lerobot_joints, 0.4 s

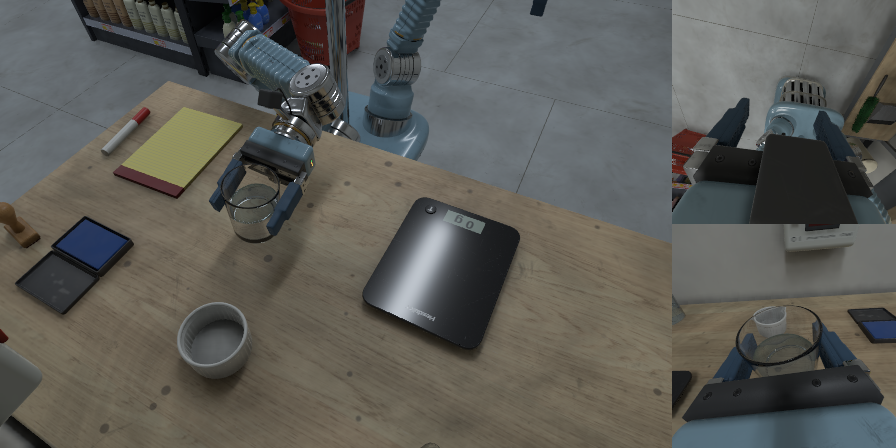R joints 4 -27 -18 99 -99 65 -111, 216 -686 999, 4 -97 -22, -99 -6 11, 81. L joints -36 13 -15 58 -17 115 14, 425 202 942, 0 0 -100, 0 -100 0, 94. Torso joints 233. Camera 546 -964 1471, -34 52 -78, 87 49 -6
{"right_j1.pos": 3.6, "right_j2.pos": -26.6, "right_j3.pos": -18.1, "right_j4.pos": 99.2, "right_j5.pos": -99.0, "right_j6.pos": 64.7, "right_j7.pos": -111.4, "right_grip.pos": 86, "left_j1.pos": -35.6, "left_j2.pos": 13.4, "left_j3.pos": -14.9, "left_j4.pos": 58.1, "left_j5.pos": -16.9, "left_j6.pos": 115.3, "left_j7.pos": 14.4, "left_grip.pos": 100, "t1.pos": 233.1}

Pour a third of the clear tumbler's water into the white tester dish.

{"right_j1.pos": 5.2, "right_j2.pos": -19.3, "right_j3.pos": -29.6, "right_j4.pos": 85.3, "right_j5.pos": -96.1, "right_j6.pos": 54.4, "right_j7.pos": -132.2, "right_grip.pos": 76, "left_j1.pos": -35.5, "left_j2.pos": 13.3, "left_j3.pos": -14.9, "left_j4.pos": 58.2, "left_j5.pos": -16.9, "left_j6.pos": 115.3, "left_j7.pos": 14.4, "left_grip.pos": 100, "t1.pos": 233.2}
